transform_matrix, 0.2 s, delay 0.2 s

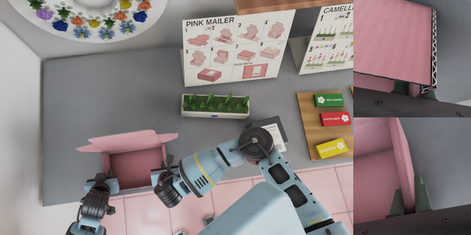R 463 -3 29, 49 -15 -86, -30 -95 -1, 9. L 530 217 32, 51 -16 -85, 29 96 0, 9. Base. Camera 369 -1 1015, 24 -12 -96, -43 -90 0
right matrix: 0.820 -0.297 0.490 0.463 -0.259 -0.955 -0.145 -0.003 0.511 -0.008 -0.859 0.029; gripper: 0.009
left matrix: -0.812 0.293 0.506 0.530 0.247 0.956 -0.157 0.217 -0.529 -0.002 -0.848 0.032; gripper: 0.009
base: 0.000 0.000 0.000

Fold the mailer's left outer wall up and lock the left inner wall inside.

right matrix: 0.809 -0.294 0.508 0.463 -0.253 -0.956 -0.150 -0.005 0.530 -0.008 -0.848 0.015; gripper: 0.007
left matrix: -0.820 0.292 0.491 0.531 0.242 0.956 -0.165 0.217 -0.518 -0.017 -0.855 0.009; gripper: 0.025
